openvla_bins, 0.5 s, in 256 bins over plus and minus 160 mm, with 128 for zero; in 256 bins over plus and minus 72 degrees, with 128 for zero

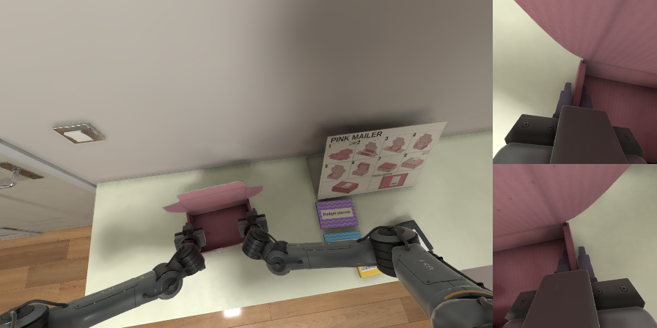R 18 189 874, -5 -22 97, 98 -19 1, 16. L -207 234 856, -21 -19 96, 96 -21 17, 16. Base. Head -12 68. Camera 928, 0 -38 -92

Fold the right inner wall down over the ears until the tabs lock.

119 122 131 128 128 128 35 118 121 130 128 128 128 37 128 128 128 128 128
